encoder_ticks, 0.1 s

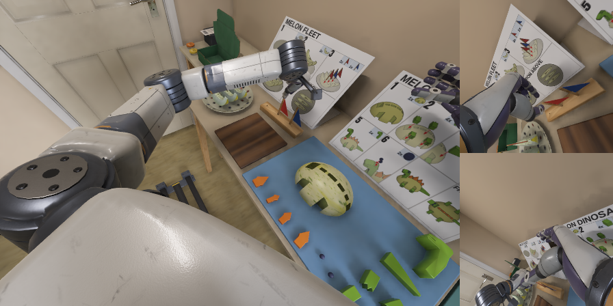R joints 36 46 -22 117 -127 34 -83, 601 -141 349, 30 95 -4, 95 -30 3, 96, tips 15 -12 123, 21 106 124, 4 106 125, -13 107 122, -28 104 102. L joints 71 30 -68 90 36 -75 28, 686 137 152, 20 29 -94, -93 37 -8, 9, tips 15 -30 124, 15 -64 126, 6 -44 74, -10 -40 66, -21 -39 60. Torso joints 619. Base. Camera 111 37 559, 48 30 -83, 53 -85 0
2453,2573,1793,3379,604,2433,1109,96,15,-12,123,21,106,124,4,106,125,-13,107,122,-28,104,102,2860,2391,1277,3072,2460,1190,2367,9,15,-30,124,15,-64,126,6,-44,74,-10,-40,66,-21,-39,60,619,0,0,2048

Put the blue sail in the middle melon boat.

2454,2573,1793,3380,603,2434,1110,96,15,-12,123,21,106,124,4,106,125,-13,107,122,-28,104,102,2858,2337,1264,3067,2428,1150,2407,9,15,-30,124,15,-64,126,6,-44,74,-10,-40,66,-21,-39,60,619,0,0,2048
